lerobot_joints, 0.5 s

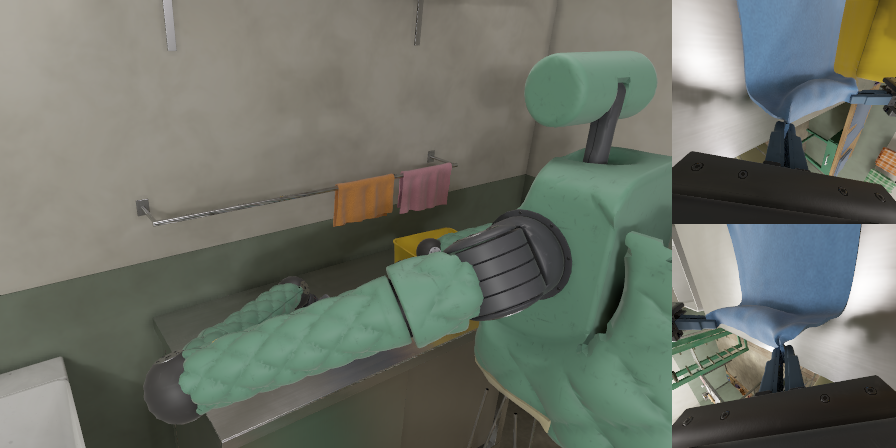R joints 51 56 -80 120 83 -47 45, 593 -113 97, -3 64 -77, 12 -76 -64, 4. L joints 54 52 -80 113 96 -56 27, 619 104 98, -19 -61 -77, -30 -71 64, 3. Torso joints 921. Base. Camera -270 881 948, 70 -59 -40, -64 -77 3
{"right_j1.pos": 50.7, "right_j2.pos": 56.1, "right_j3.pos": -80.0, "right_j4.pos": 119.6, "right_j5.pos": 83.1, "right_j6.pos": -46.9, "right_j7.pos": 45.5, "right_grip.pos": 4, "left_j1.pos": 54.3, "left_j2.pos": 51.8, "left_j3.pos": -80.5, "left_j4.pos": 112.6, "left_j5.pos": 95.5, "left_j6.pos": -55.5, "left_j7.pos": 26.6, "left_grip.pos": 2, "t1.pos": 920.8, "forward.pos": 0.0, "left.pos": 0.0, "turn_left.pos": 0.0}

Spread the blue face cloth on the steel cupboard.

{"right_j1.pos": 47.2, "right_j2.pos": 56.3, "right_j3.pos": -82.7, "right_j4.pos": 120.7, "right_j5.pos": 81.5, "right_j6.pos": -44.6, "right_j7.pos": 47.3, "right_grip.pos": 0, "left_j1.pos": 51.0, "left_j2.pos": 53.2, "left_j3.pos": -83.0, "left_j4.pos": 114.1, "left_j5.pos": 95.2, "left_j6.pos": -54.0, "left_j7.pos": 26.8, "left_grip.pos": 0, "t1.pos": 920.8, "forward.pos": 0.0, "left.pos": 0.1, "turn_left.pos": 0.0}
